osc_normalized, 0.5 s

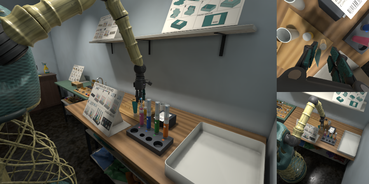R 708 -363 967, 0 0 -100, -96 -28 0, 40. Base. Camera 7 -945 1335, 72 62 -32, 65 -76 -2

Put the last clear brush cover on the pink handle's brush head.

[-0.001, 0.001, -0.327, 0.000, 0.000, 0.000, 0.28, 0.000, 0.000, 0.000]
